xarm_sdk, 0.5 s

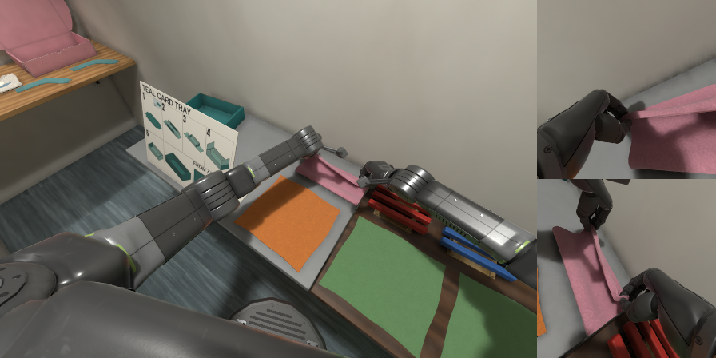R 570 -192 847, 14 3 -99, 96 23 14, 0, tips 19 48 120, 22 61 126, 4 57 125, -13 52 122, -27 54 109. L 658 3 847, 14 4 -99, -98 11 -14, 0, tips 16 -48 120, 18 -62 126, 3 -57 125, -13 -52 122, -27 -55 109. Base. Head 14 52. Camera 69 16 1443, 59 15 -79, 24 -97 0
right.set_servo_cartesian([569.7, -192.4, 846.9, 172.0, 0.3, 103.4])
right.set_gripper_position(0)
right.move_thumb(18.7, 47.5, 120.3)
right.move_index(22.3, 61.2, 126.1)
right.move_middle(3.9, 57.1, 125.0)
right.move_ring(-12.6, 52.0, 121.7)
right.move_little(-27.1, 53.9, 109.1)
left.set_servo_cartesian([658.0, 3.4, 846.8, -172.0, 3.0, -95.9])
left.set_gripper_position(0)
left.move_thumb(15.8, -48.1, 120.0)
left.move_index(18.2, -61.9, 125.9)
left.move_middle(3.4, -56.7, 124.6)
left.move_ring(-12.5, -52.3, 121.5)
left.move_little(-27.1, -54.6, 109.1)
base.move(0.0, 0.0, 0.0)
head.move(14.1, 52.1)

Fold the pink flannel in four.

right.set_servo_cartesian([569.7, -192.4, 846.9, 172.0, 0.3, 103.5])
right.set_gripper_position(270)
right.move_thumb(14.7, 22.0, 124.2)
right.move_index(21.3, 70.8, 125.2)
right.move_middle(4.2, 70.7, 124.9)
right.move_ring(-12.7, 69.9, 121.8)
right.move_little(-27.9, 71.4, 109.3)
left.set_servo_cartesian([658.0, 3.4, 846.7, -172.0, 3.0, -95.9])
left.set_gripper_position(273)
left.move_thumb(15.1, -21.4, 124.5)
left.move_index(20.9, -70.6, 125.5)
left.move_middle(3.9, -71.0, 125.0)
left.move_ring(-12.5, -67.1, 120.9)
left.move_little(-27.5, -70.0, 109.1)
base.move(0.0, 0.1, 0.0)
